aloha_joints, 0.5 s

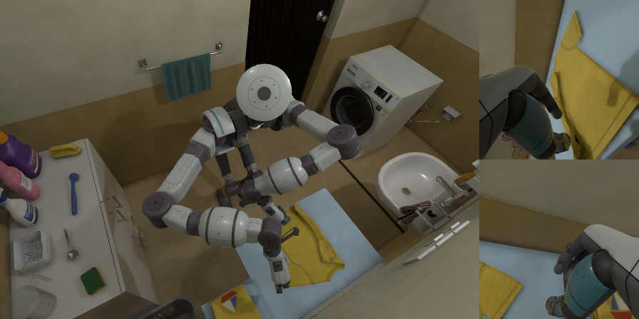R joints 129 56 -81 106 66 -83 74, 807 -258 978, -1 16 -99, 93 -35 -7, 41, tips 21 27 153, 30 88 154, 6 88 155. L joints 152 0 -114 115 79 -108 93, 585 -61 897, 0 71 -71, -100 0 0, 15, tips 21 -34 153, 23 -83 155, 9 -55 93. Torso joints 284. Base. Camera 864 -553 2055, -48 32 -82, 48 88 6
[2.658, -0.006, -1.993, 2.005, 1.387, -1.878, 1.619, 0.12, 0.021, -0.034, 0.153, 0.023, -0.083, 0.155, 0.009, -0.055, 0.093, 2.259, 0.973, -1.412, 1.856, 1.156, -1.451, 1.287, 0.34, 0.021, 0.027, 0.153, 0.030, 0.088, 0.154, 0.006, 0.088, 0.155, 0.284, 0.000, 0.000, 0.000]

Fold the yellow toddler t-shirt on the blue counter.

[2.662, 0.051, -1.906, 2.005, 1.381, -1.817, 1.647, 0.12, 0.021, -0.034, 0.153, 0.023, -0.083, 0.155, 0.009, -0.055, 0.093, 2.259, 0.973, -1.412, 1.855, 1.156, -1.451, 1.287, 0.34, 0.021, 0.028, 0.153, 0.030, 0.088, 0.154, 0.006, 0.088, 0.154, 0.284, 0.000, 0.000, 0.000]
